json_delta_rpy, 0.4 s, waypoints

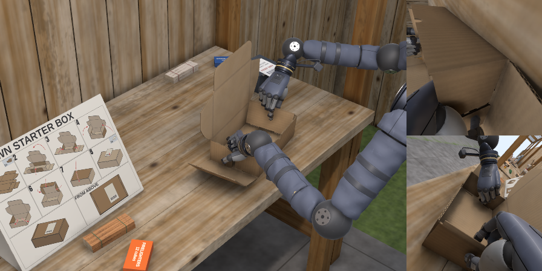R 573 -17 57, 0 16 -99, -7 99 16, 3, tips 16 36 122, 15 62 124, 7 46 62, -10 43 56, -22 41 51. L 588 231 24, 74 23 -64, -15 97 18, 0, tips 18 -36 107, 19 -50 107, 6 -46 63, -10 -43 56, -22 -42 51. Base. Camera -267 1485 1180, 49 -65 -58, -80 -60 1

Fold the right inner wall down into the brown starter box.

{"right": {"position": {"x": 0.5, "y": -1.2, "z": -19.3}, "rotation": {"roll": -1.9, "pitch": 0.6, "yaw": -0.5}, "grip": 0.00, "thumb": {"thumb_x": 3.6, "thumb_y": 26.9, "thumb_z": -13.1}, "index": {"index_x": 5.5, "index_y": -28.8, "index_z": -14.0}, "middle": {"middle_x": -0.1, "middle_y": -0.5, "middle_z": 1.2}, "ring": {"ring_x": -0.1, "ring_y": 0.2, "ring_z": -0.2}, "little": {"little_x": 0.3, "little_y": 0.0, "little_z": -0.1}}, "left": {"position": {"x": 0.7, "y": 0.8, "z": -7.7}, "rotation": {"roll": 0.1, "pitch": -0.2, "yaw": 0.0}, "thumb": {"thumb_x": 5.0, "thumb_y": -21.6, "thumb_z": -16.8}, "index": {"index_x": 3.1, "index_y": 13.2, "index_z": -7.6}, "middle": {"middle_x": 0.0, "middle_y": 0.8, "middle_z": -0.4}, "ring": {"ring_x": -0.1, "ring_y": 0.4, "ring_z": -0.2}, "little": {"little_x": 0.4, "little_y": 0.0, "little_z": -0.1}}}
